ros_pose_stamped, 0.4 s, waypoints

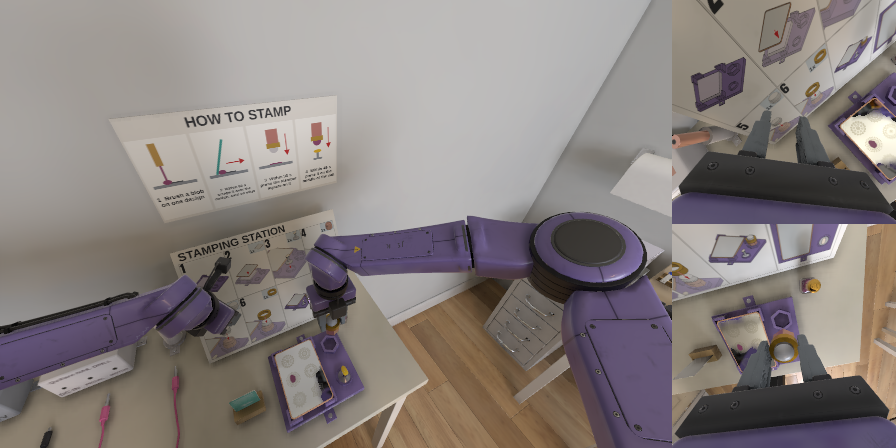R 458 8 921, 0 0 -100, 38 -92 0, 38. L 465 251 940, 48 3 -88, -41 -87 -26, 36. Base. Camera 137 -1 1462, 78 -1 -62, -1 -100 0
right_pose: {position: {x: 0.4582, y: 0.0079, z: 0.9212}, orientation: {x: -0.981, y: -0.195, z: -0.002, w: 0.001}}
right_gripper: {position: 0.0382}
left_pose: {position: {x: 0.4652, y: 0.2507, z: 0.9401}, orientation: {x: -0.938, y: 0.240, z: -0.237, w: 0.077}}
left_gripper: {position: 0.0364}
base: {forward: 0.0000, left: 0.0000, turn_left: 0.000}

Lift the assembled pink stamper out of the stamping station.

right_pose: {position: {x: 0.4498, y: -0.0047, z: 1.0030}, orientation: {x: -0.987, y: -0.162, z: 0.001, w: 0.001}}
right_gripper: {position: 0.0308}
left_pose: {position: {x: 0.5166, y: 0.2316, z: 0.9798}, orientation: {x: -0.802, y: 0.434, z: -0.341, w: 0.229}}
